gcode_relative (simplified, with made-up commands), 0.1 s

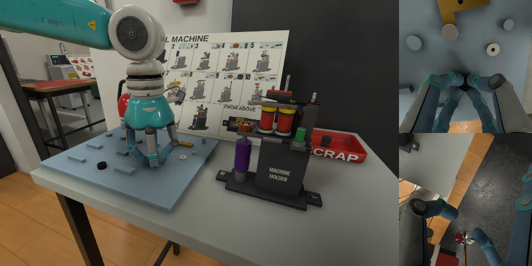R 403 -240 245, 0 -1 -100, -34 -94 1, 30, tips 0 -21 111, 94 0 111, 0 22 111, -93 0 111. L 410 229 23, -1 -1 -100, 56 -83 0, 10, tips 0 12 122, 12 0 122, 0 -12 122, -12 0 122. Base. Head 22 24. Camera 162 35 215, 85 34 -41, 37 -93 0

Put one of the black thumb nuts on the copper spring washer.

T2 G91 G1 X0.0 Y0.0 Z0.0 A0.0 B0.0 C0.0 S0.0
T2 M100 (index) 1.2 0.0 0.3
T2 M100 (middle) 0.0 -1.0 1.0
T2 M100 (ring) -0.9 0.0 0.9
